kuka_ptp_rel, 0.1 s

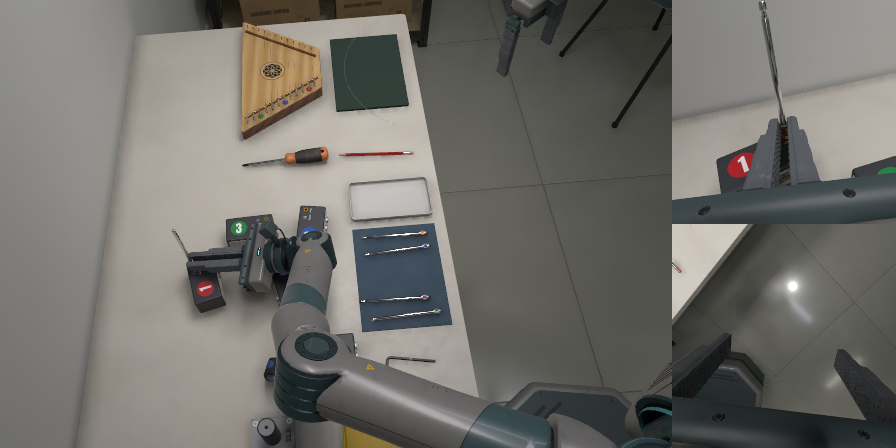R joints 98 39 -83 70 -88 103 -148, 721 -334 213, 0 0 -100, 0 -100 0, 128. L joints 90 33 -124 79 19 -81 -57, 852 455 69, 68 68 -26, 71 -71 0, 10. Torso joints 628. Camera 228 550 1126, 41 -30 -86, -64 -77 -4

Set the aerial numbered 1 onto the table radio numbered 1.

L: PTP_REL {A1 0.55, A2 0.28, A3 0.69, A4 0.03, A5 2.06, A6 0.90, A7 -1.39}
L: GRIP(23.6)
